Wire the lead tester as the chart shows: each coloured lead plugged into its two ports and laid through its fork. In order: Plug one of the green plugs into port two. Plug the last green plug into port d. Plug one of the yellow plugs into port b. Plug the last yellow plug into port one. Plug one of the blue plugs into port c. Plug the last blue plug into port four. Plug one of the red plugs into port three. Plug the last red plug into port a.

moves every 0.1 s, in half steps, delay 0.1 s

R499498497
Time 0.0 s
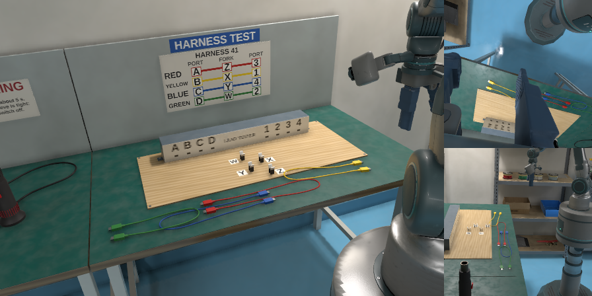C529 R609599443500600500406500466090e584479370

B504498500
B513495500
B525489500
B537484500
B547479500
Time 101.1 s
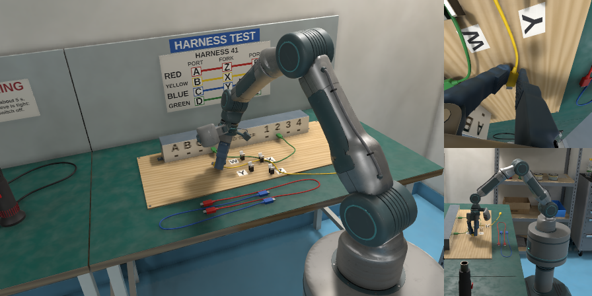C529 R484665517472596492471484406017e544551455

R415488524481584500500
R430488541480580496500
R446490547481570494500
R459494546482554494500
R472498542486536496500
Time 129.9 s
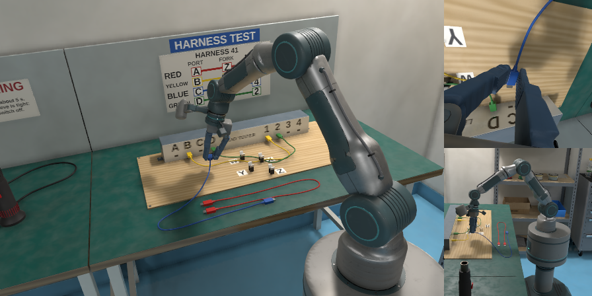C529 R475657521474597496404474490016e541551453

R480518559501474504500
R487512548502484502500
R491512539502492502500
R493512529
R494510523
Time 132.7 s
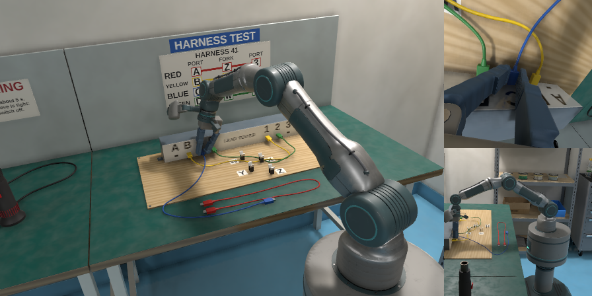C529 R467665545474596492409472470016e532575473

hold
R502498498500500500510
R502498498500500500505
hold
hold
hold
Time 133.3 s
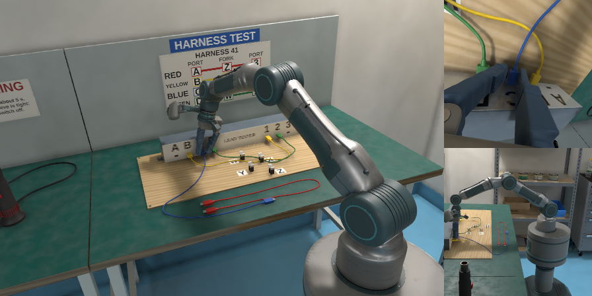C529 R467665545474596492409472470021e533574473

hold
hold
hold
R504496498
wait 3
R505474491
R510452481500502500500
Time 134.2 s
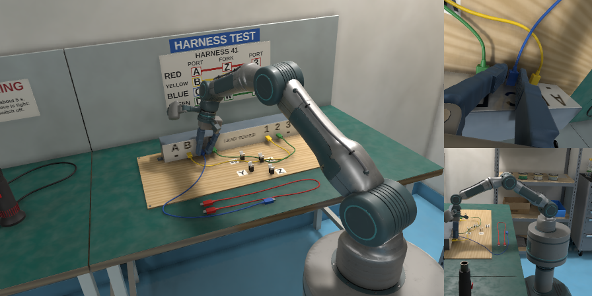C529 R467665544474596492409472470021e533574472

R526442455502512500500
R544454429500526500519
R562470411500544500500
R575486404500556500500
R578496399498562499500
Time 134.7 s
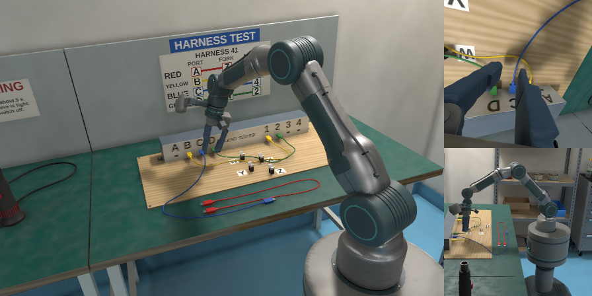C529 R477654529472596499404472492040e541555459

R580498398497562499500
R580498399498562497500
R580498399498562497500
R582498400497562497500
R584498401498562499500
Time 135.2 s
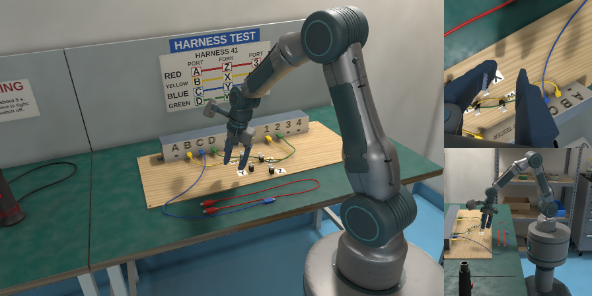C529 R497654503476596513415472545040e556537434

R583498402498560499500
R579500404496560498500
R572506413497554497500
R563512427499548498500
R549518444498536498500
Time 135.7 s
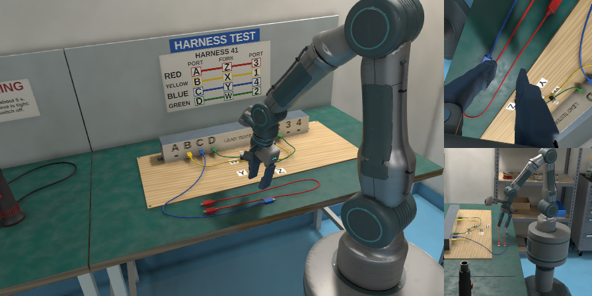C529 R517655479485596523449472581040e571529412

R535518459498526498500
R519516477498516498500
R508512488
hold
R502500498500500498500
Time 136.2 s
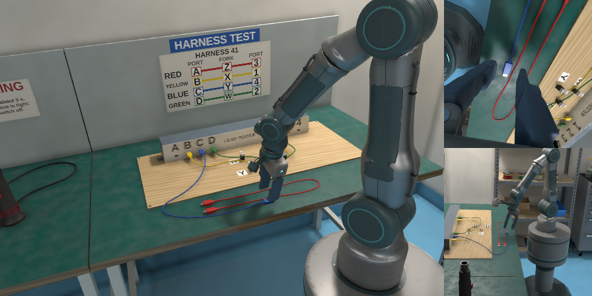C529 R523660472489596525464473589040e574529407

hold
hold
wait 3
R500500498
hold
R500498500
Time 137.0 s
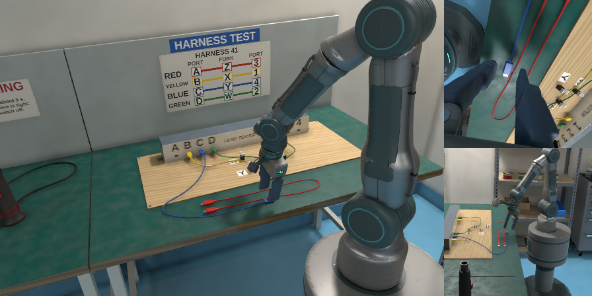C529 R523660472490596525464473589040e574529407

hold
hold
R502522494500508500482
R504544494500514500500
R502550496500512500500
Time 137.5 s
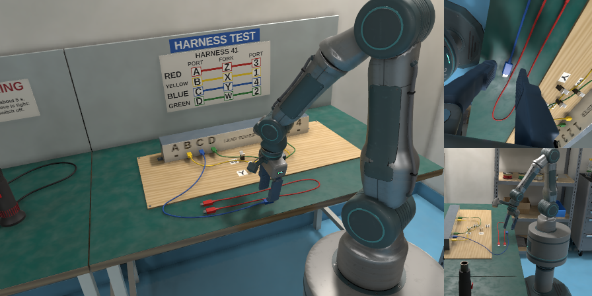C529 R523661471491596525465473590040e573529408

R500536500
R500524500
R500514502
hold
R502502500500500502490
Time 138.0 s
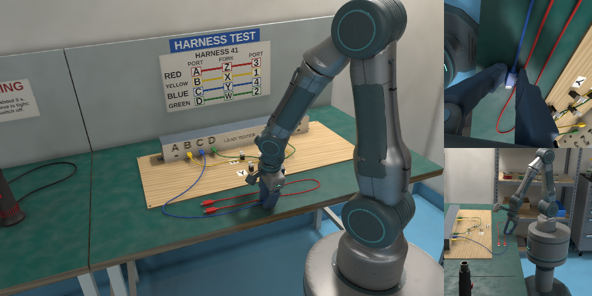C529 R523670471492596525470474592022e566530415

hold
hold
hold
R502500500
R502484500
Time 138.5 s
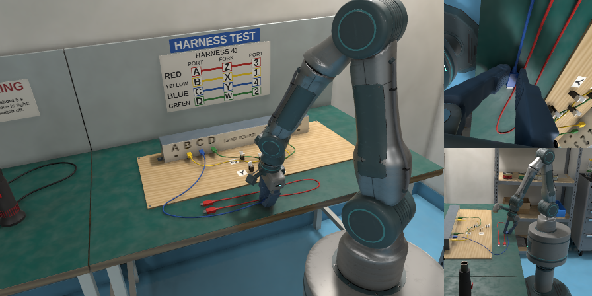C529 R523670471491596525470473592016e566530415

R502466500
R502460500
R502468498
R500482498
hold
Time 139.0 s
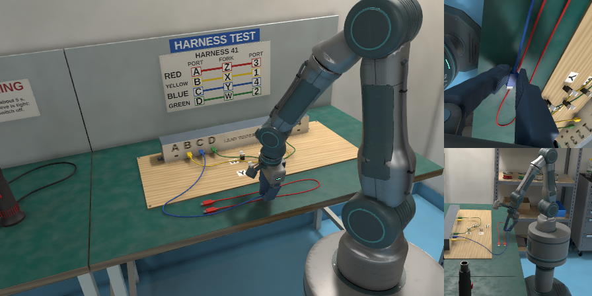C529 R523664472491596525470473592016e570529411

hold
R502498500
R500492500
R492466499
R482436498
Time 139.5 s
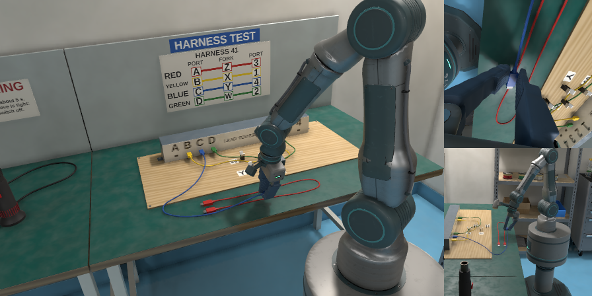C529 R522662472491596525470474592016e571529410

R470404499500498500500
R462388501
R453386518500496500500
R445396541500496500500
R441422571500496498500
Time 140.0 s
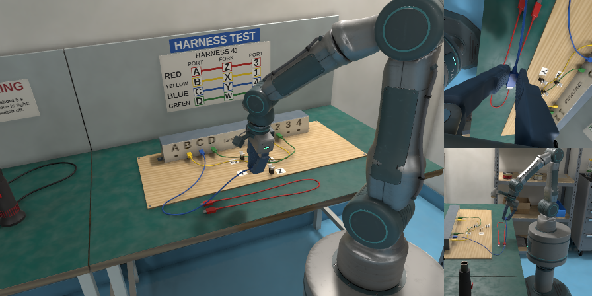C529 R513637474491596525468473591016e579529401

R440452594500496500500
R442486609500496500500
R448510614502496502500
R461546603
R477576586504502502500
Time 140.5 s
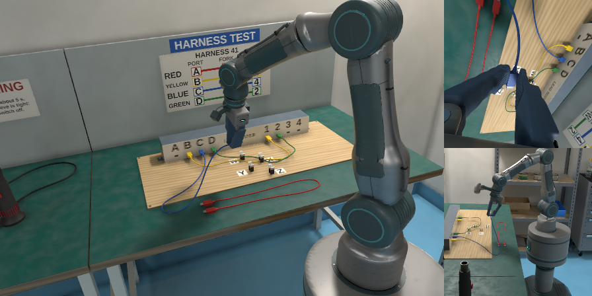C529 R498631500491597524465474590016e565531417

R497604560502506500500
R517612540502508500500
R549598532500508500500
R578572534496508498500
R592542534482506495500
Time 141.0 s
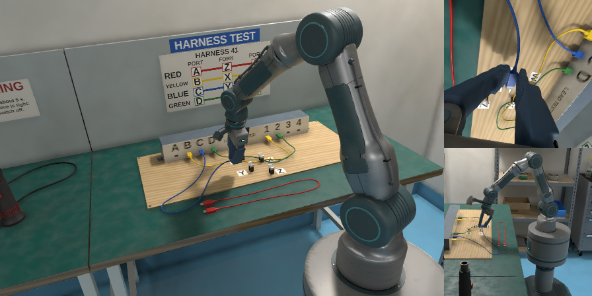C529 R502656513492597524469475592016e553537434

R588520529467502490500
R570506521466500488500
R555504516475500489500
R539502508487500493500
R528502506
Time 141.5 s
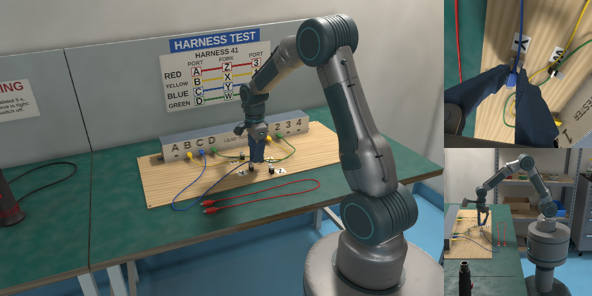C529 R521660519500600501470499595016e556542447

R516500501
hold
hold
hold
R505512504504500482500
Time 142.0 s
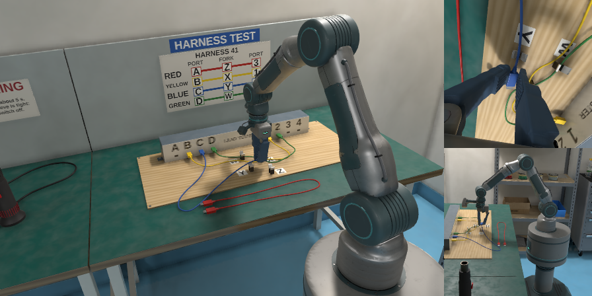C529 R523661520500600500470500595016e557543448

R514524509509500465500
R520526511512500462500
R528518510512500472500
R545508511507500486500
R556502514
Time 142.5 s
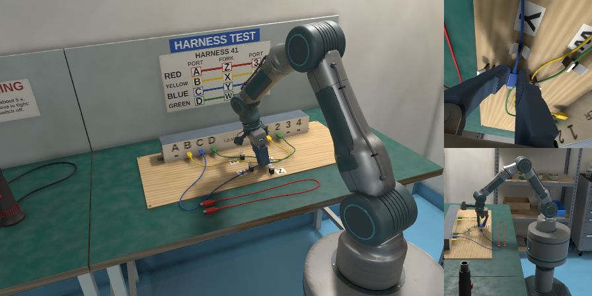C529 R528666522523597507470500595016e550546451

R562496516503500499500
R564494516504500499500
R576492517510498503500
R593490517515492506500
R601486524517474508500
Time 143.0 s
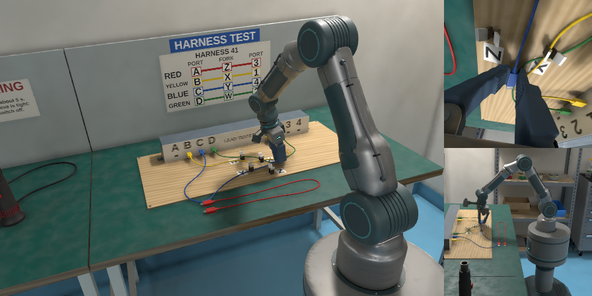C529 R546666527523597512469495595016e557544451

R599486528515456510500
R586490531513448509500
R571494530509448509500
R561494528507448509500
R551494531504448511500
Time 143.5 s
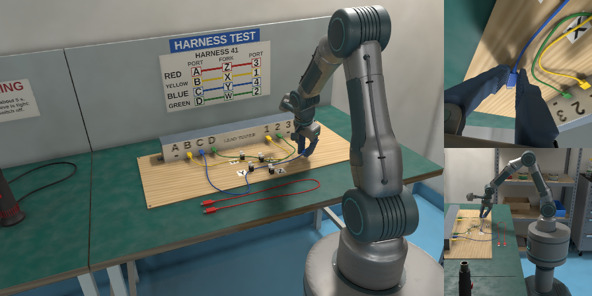C529 R568664534506596528436482574016e572539445

R541492535501448511500
R533494537501446511500
R525494546498440510500
R516494562496426512500
R503496575491416511500
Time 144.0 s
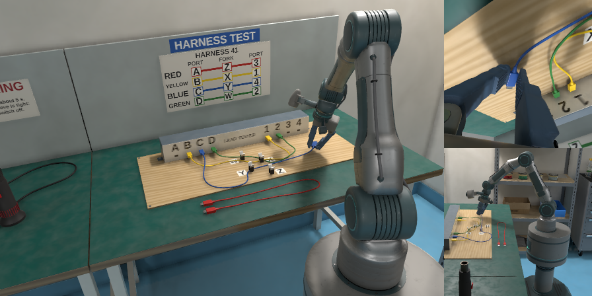C529 R577662545482595526410474535016e582542451

R495498579488416511500
R489498572487426506500
R490498561489440505500
R488500550490456503500
R489506540491474499500
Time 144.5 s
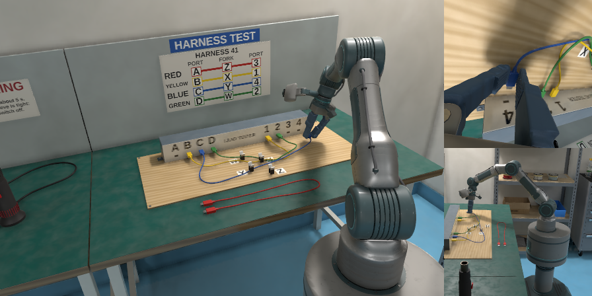C529 R576662564467594498408467478016e587561476

R488510532493486498500
R490508527493496497500
R492506522
R493502518
R494498511
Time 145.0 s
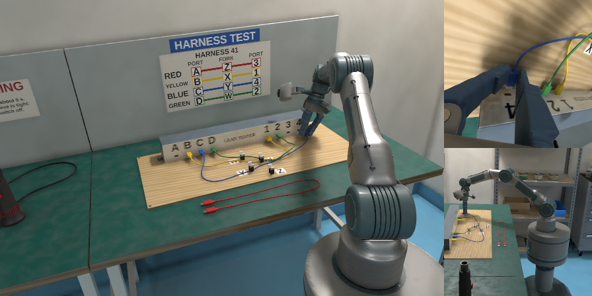C529 R574665572468594490410467472016e586575487

hold
hold
hold
R500498498500498500500
hold
hold
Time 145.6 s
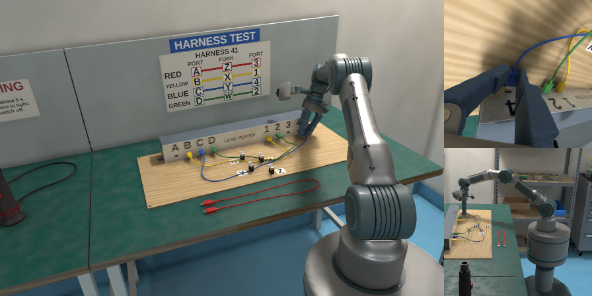C529 R574665573468594490410467471016e586577488

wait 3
R497496496
hold
R497496496
hold
hold
R496496501502500500500
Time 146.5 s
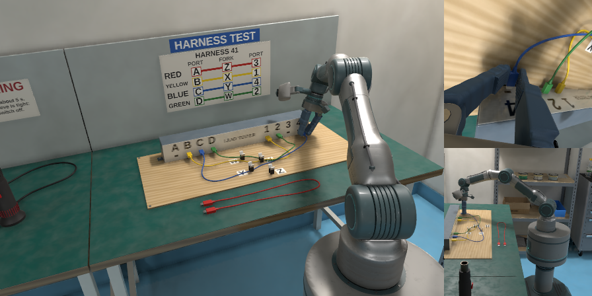C529 R573665573468594490410467471016e585577488

R495494505504500499500
R495494507
R495496507
R495498509
R494498511
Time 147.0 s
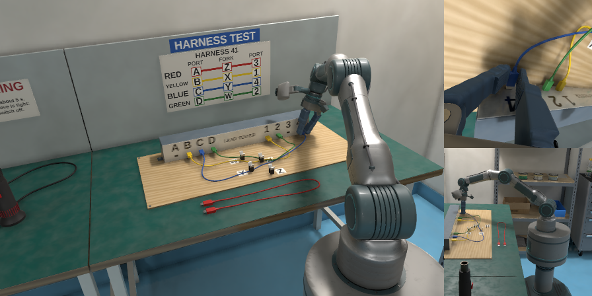C529 R573665575469595491410468471016e585578489

R492498514
R492498514
R492498512
hold
hold
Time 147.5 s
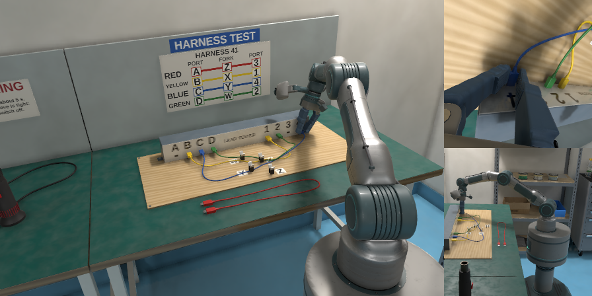C529 R572665577469595491410468471016e585582491

R496498499
R497496496
R497496494
hold
hold
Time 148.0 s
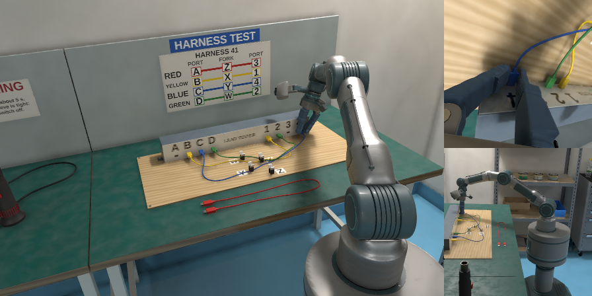C529 R572665577469595491410468471016e585581490

R497496494500500500510
R497496494500500500505
hold
hold
R500498498
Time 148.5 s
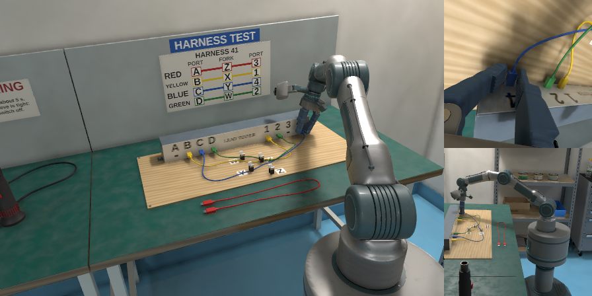C529 R572664577469595491410468471021e585580490

hold
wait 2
R500476490
R498454480500498500500
R488440453502490500500
R471446428502482498519
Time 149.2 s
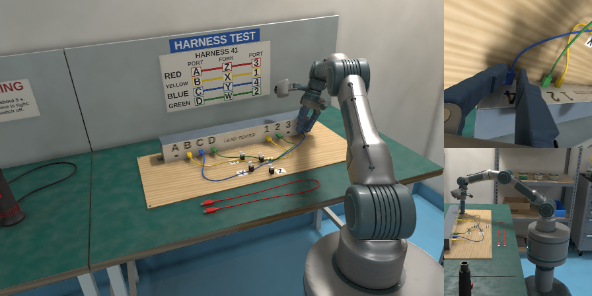C529 R572661575469595491410468471021e585577488

R447458407501472496500
R431474399499464494500
R419484397500460494500
R418484398500460496500
R419486397501460496500
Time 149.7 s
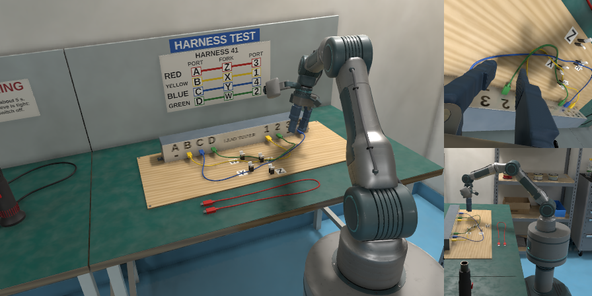C529 R558652553475596486419471448040e576558473

R416490398499460496500
R413494400499460498500
R414498403498460499500
R414502404499460502500
R412504406499460502500
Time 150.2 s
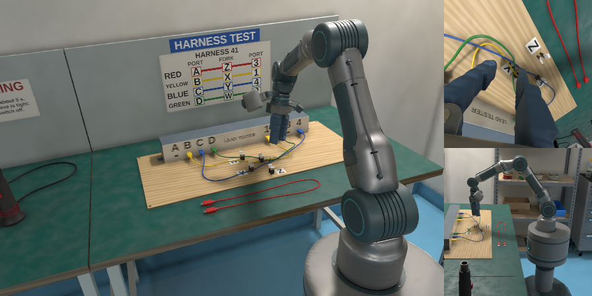C529 R537650528484597479442474423040e565547458

R411504404497460501500
R411504406498460499500
R412506407499462501500
R412504407499462501500
R411504407498460501500
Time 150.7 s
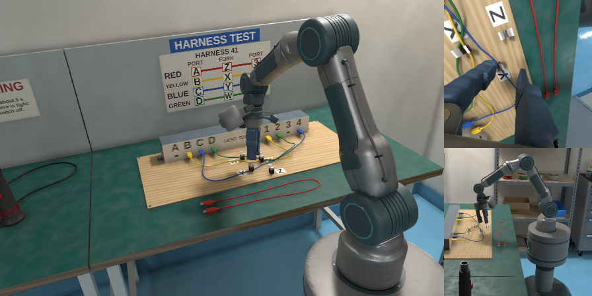C529 R514652504493597475473474407040e555542446

R412504408498460501500
R412506408498462501500
R414506411498462501500
R424512421498466501500
R438516432499470503500
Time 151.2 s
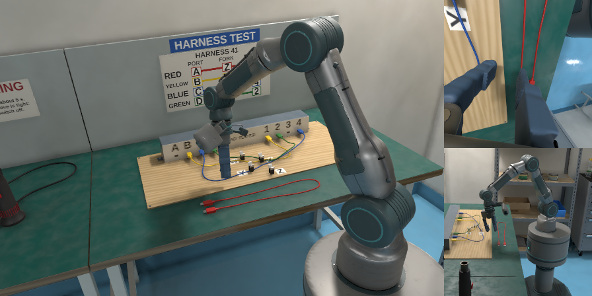C529 R491654481503597474506474404040e544542438

R453518448499478502500
R467516462498484502500
R482516479498490502500
R492512489
R499506496
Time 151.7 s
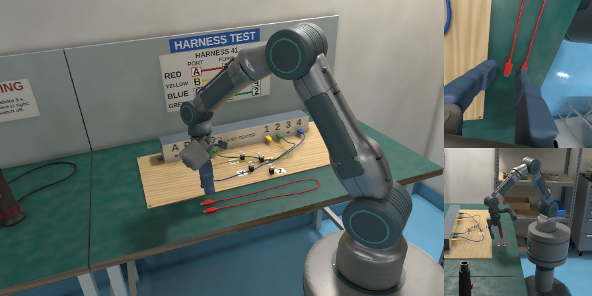C529 R479659469507596475525474407040e536544435

hold
R502498500500500500500
hold
hold
hold
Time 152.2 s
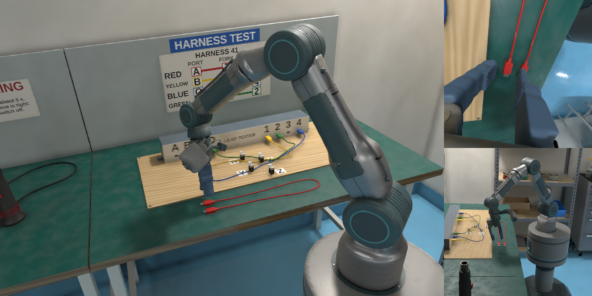C529 R479660468507596474525473407040e536545435

hold
R504496501
R506496501
hold
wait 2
R502522502500500500482
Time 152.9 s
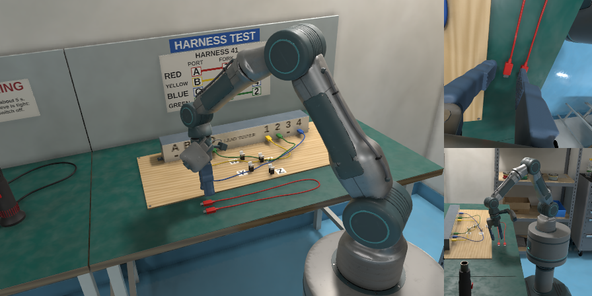C529 R479660468507596474525473407040e536545435

R505544503
R504548501
R504534497500502500500
R503522495
R503514495
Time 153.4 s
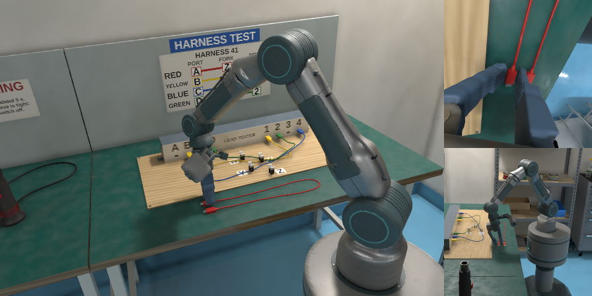C529 R479669469508596474524473407022e533548438

R504506497
R504502497500500502490
hold
hold
hold
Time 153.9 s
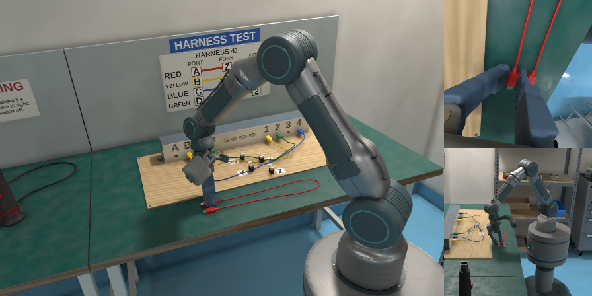C529 R480670469507596474525474407017e532548438

R502496498
R502482498
R502464498
R504458497500500500500
R504466497
R502482500
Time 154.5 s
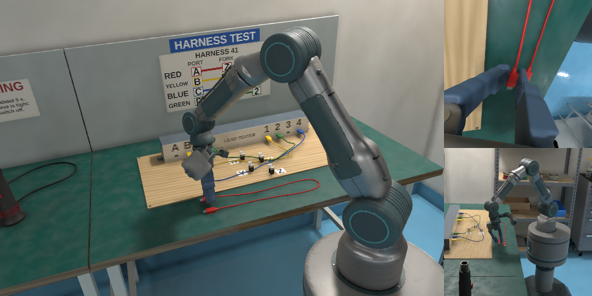C529 R480665468507596474524473407017e534546437

R502492500
hold
hold
R490492501500522500500
R479484505500548500500
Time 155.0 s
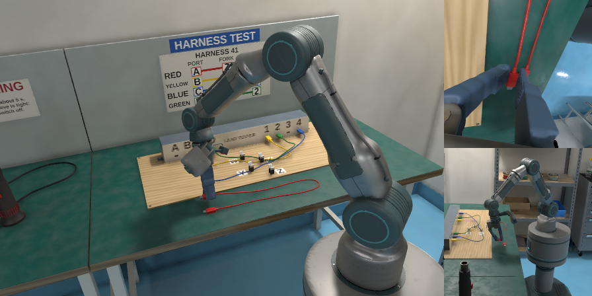C529 R480663468507596474523473407017e535545436

R467478509500570500500
R462476512501582502500
R462476513501588502500
R465476516501590502500
R471480522501590501500
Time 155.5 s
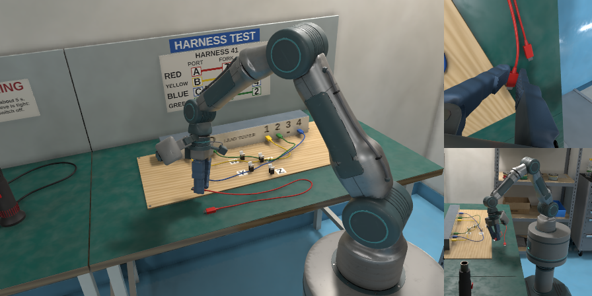C529 R470658472490596475459473413017e537544436

R476484525502590501500
R485486528502590501500
R492486529502590501500
R503490533502590500500
R508494538502590500500
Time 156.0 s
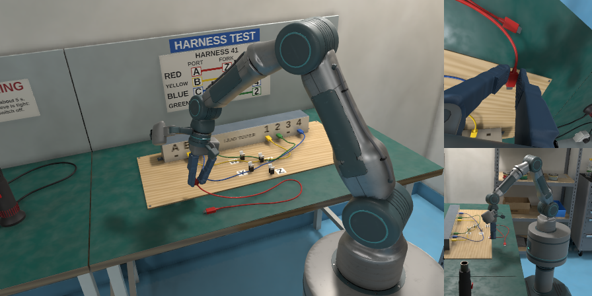C529 R466655479475596491408473470017e541541433

R516498540502590500500
R525498542503590501500
R536498544503590501500
R549500545502590499500
R572504549503588497500
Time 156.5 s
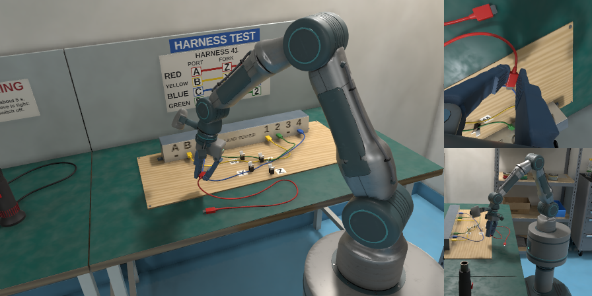C529 R471655490475596512415473546017e545539430

R594506550502584497500
R616506546501572498500
R629508543501558498500
R635506540501540496500
R634506536500528496500
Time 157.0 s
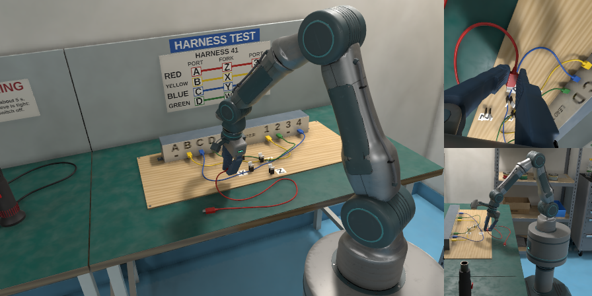C529 R498657501487596524460473587017e553536430

R632504536500518496500
R627504536500512498500
R616504535500506498500
R600504531502504498500
R578504524
